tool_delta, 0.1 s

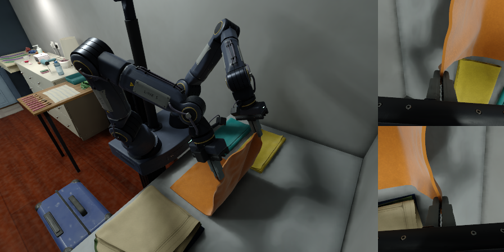R 55 497 428, 31 91 -27, 69 -41 -60, 3. L 226 494 618, 35 91 -22, -68 41 60, 3. Base. Camera 1600, -4 58 81, 100 8 0

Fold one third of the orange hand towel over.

R499506528500500501497 L502493529500501501498 B500500500
